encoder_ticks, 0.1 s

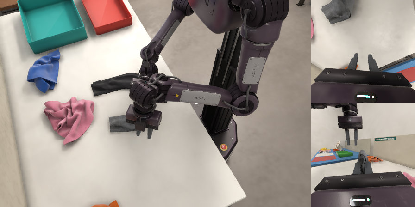R joints -7 3 -23 70 -38 32 157, 429 98 978, 56 81 18, 80 -59 11, 8. L joints 9 21 -20 107 46 -111 26, 467 260 1032, 9 11 -99, -77 64 0, 30. Torso joints 916. Base. Camera 597 692 1919, -21 -50 -84, -92 40 -2
1972,2078,1785,2848,1617,2415,3834,8,2146,2287,1815,3268,2570,780,2341,30,916,0,0,2048

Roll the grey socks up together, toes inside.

1973,2091,1771,2865,1638,2412,3777,7,2146,2287,1815,3268,2570,781,2341,30,916,0,0,2048
